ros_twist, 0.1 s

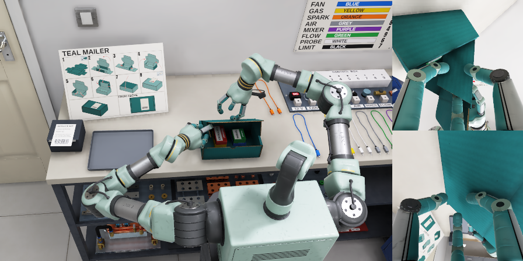R 563 11 980, 9 27 -96, -87 49 6, 38, tips 0 -28 146, 23 13 146, -24 14 147. L 514 107 936, 68 -62 -38, 70 71 10, 29, tips 0 21 146, 22 -13 148, -17 -10 147. Base. Camera -453 302 1977, 68 -11 -73, -12 -99 4

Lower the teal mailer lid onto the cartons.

right_twist: {linear: {x: 0.000, y: 0.000, z: 0.000}, angular: {x: 0.00, y: 0.00, z: 0.00}}
right_gripper: {position: 0.040}
right_thumb: {thumb_x: 0.000, thumb_y: 0.000, thumb_z: 0.000}
right_index: {index_x: 0.009, index_y: 0.004, index_z: 0.000}
right_middle: {middle_x: 0.000, middle_y: 0.000, middle_z: 0.000}
left_twist: {linear: {x: 0.000, y: 0.000, z: 0.000}, angular: {x: 0.00, y: 0.00, z: 0.00}}
left_gripper: {position: 0.024}
left_thumb: {thumb_x: 0.000, thumb_y: 0.000, thumb_z: 0.000}
left_index: {index_x: 0.000, index_y: 0.000, index_z: 0.000}
left_middle: {middle_x: -0.015, middle_y: 0.004, middle_z: 0.002}
cmd_vel: {linear: {x: 0.000, y: 0.000}, angular: {z: 0.00}}
